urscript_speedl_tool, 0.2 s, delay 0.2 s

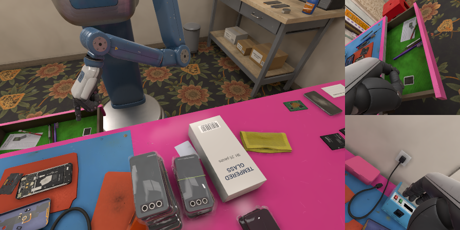R -418 305 160, 2 100 -10, 27 -10 -96, 136, tips 21 -16 175, 30 148 177, 6 149 178, -18 150 173, -40 147 146. L -324 532 529, 22 98 3, 75 -19 64, 0, tips 40 -118 123, 32 -169 167, 9 -62 105, -14 -57 94, -30 -54 86. Camera 1327, -1 75 67, 100 1 0

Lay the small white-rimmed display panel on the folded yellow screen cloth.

speedl(in_tool([0.000, 0.000, 0.000, 0.00, 0.00, 0.00]), a=5) # right
rq_move(0) # right
set_thumb([0.000, 0.000, 0.000]) # right
set_index([0.000, 0.000, 0.000]) # right
set_middle([0.000, 0.000, 0.000]) # right
set_ring([0.000, 0.000, 0.000]) # right
set_little([0.000, 0.000, 0.000]) # right
speedl(in_tool([0.006, -0.026, 0.091, -0.06, -0.05, 0.02]), a=5) # left
rq_move(254) # left
set_thumb([0.000, 0.000, 0.000]) # left
set_index([0.000, 0.000, 0.000]) # left
set_middle([0.000, 0.000, 0.000]) # left
set_ring([0.000, 0.000, 0.000]) # left
set_little([0.000, 0.000, 0.000]) # left
